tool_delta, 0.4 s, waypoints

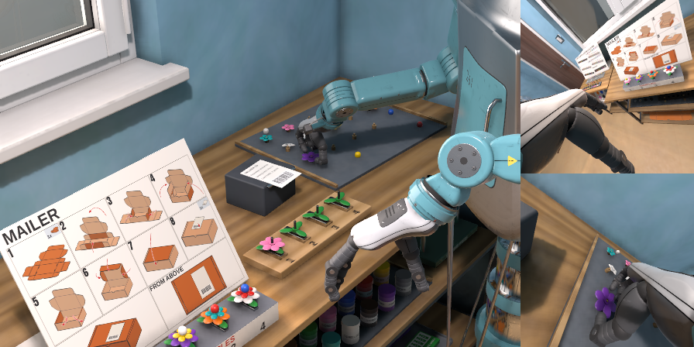R 87 957 1776, 0 100 0, -45 0 90, 30, tips 16 16 107, 16 78 108, 6 44 74. L 131 677 895, 0 100 -1, 100 0 1, 96, tips 15 12 123, 21 -106 124, 4 -106 125. Base. Camera 971, -2 49 87, 100 4 0

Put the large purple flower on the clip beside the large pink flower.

R500500500500500500493t501505499i501495500m500500500 L500500500 B500500500
